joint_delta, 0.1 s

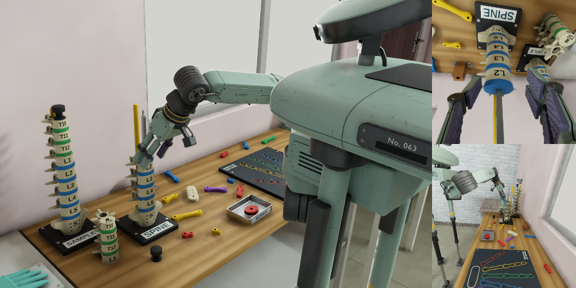R joints 55 106 -63 129 -86 85 -112, 649 121 246, 47 16 -87, -23 97 6, 65. Torso joints 611. Base. Camera -213 674 720, 68 -62 -39, -66 -75 3

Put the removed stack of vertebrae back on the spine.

R479533493559482503616500 B500500500
